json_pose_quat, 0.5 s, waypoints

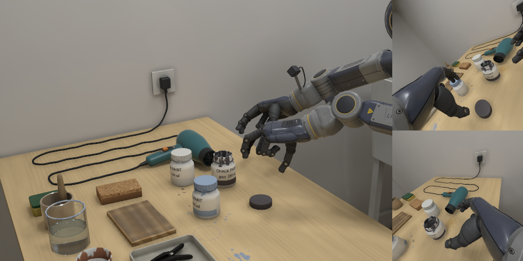R 471 -19 120, 42 62 -67, 83 -56 0, 84, tips 15 -3 125, 24 96 126, 6 97 125, -10 40 66, -22 39 59. L 392 182 133, 42 -4 -91, -90 -13 -41, 76, tips 15 -1 125, 23 -92 125, 6 -93 125, -10 -40 66, -22 -39 59. Camera 127 1322 647, 33 -88 -35, -94 -34 -5
{"right": {"position": [0.471, -0.019, 0.120], "rotation": [0.191, -0.808, -0.427, -0.358], "gripper": 0.084, "thumb": [0.015, -0.003, 0.125], "index": [0.024, 0.096, 0.126], "middle": [0.006, 0.097, 0.125], "ring": [-0.010, 0.040, 0.066], "little": [-0.022, 0.039, 0.059]}, "left": {"position": [0.392, 0.182, 0.133], "rotation": [0.127, -0.732, 0.647, -0.174], "gripper": 0.076, "thumb": [0.015, -0.001, 0.125], "index": [0.023, -0.092, 0.125], "middle": [0.006, -0.093, 0.125], "ring": [-0.010, -0.040, 0.066], "little": [-0.022, -0.039, 0.059]}}

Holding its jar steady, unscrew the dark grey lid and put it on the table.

{"done": true}
